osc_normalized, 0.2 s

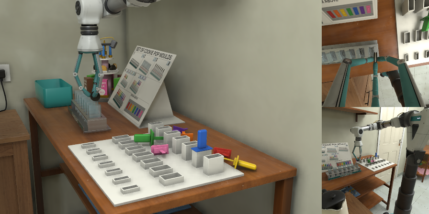R 430 -334 139, -1 0 -100, -99 16 1, 8, tips 0 -11 199, 9 5 199, -9 5 199. Base. Camera -843 -681 419, 97 8 -25, 8 -100 0

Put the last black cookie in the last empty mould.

[0.031, 0.017, -0.036, 0.001, 0.002, 0.049, 1.00, 0.000, 0.000, 0.000, 0.000, 0.000, 0.000, 0.000, 0.000, 0.000, 0.000, 0.000, 0.000]
